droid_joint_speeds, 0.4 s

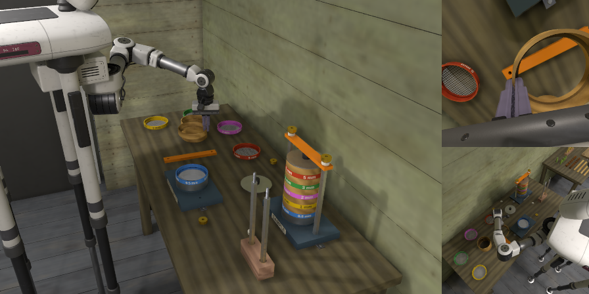R joints -65 102 100 120 85 75 66, 661 44 905, 1 0 -100, -87 49 0, 2. Torso joints 666. Base. Camera -88 -1309 1673, 45 75 -49, 85 -52 0

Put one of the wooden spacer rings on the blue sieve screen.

[0.37, 0.02, 0.00, 0.36, 0.07, -0.04, -0.86, 1.00, 0.000, 0.000, 0.000, 0.000]
